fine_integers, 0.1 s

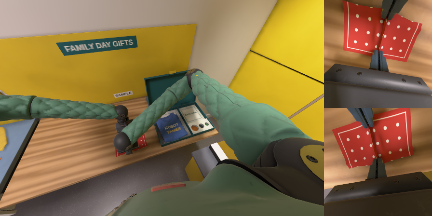R 451 81 30, 21 0 -98, 0 -100 0, 3. L 550 83 30, -21 0 -98, -1 100 0, 2. Base. Head -18 48. Camera 140 -22 723, 63 -21 -75, -31 -95 0
45060,8107,3008,31225,74,3254,279,54989,8270,2972,175,-29322,47,213,0,0,0,-3134,8364

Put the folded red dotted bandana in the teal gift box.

45009,8139,4931,31223,74,3245,504,54887,8312,4889,164,-29314,39,462,-4,3,2,-3139,8363
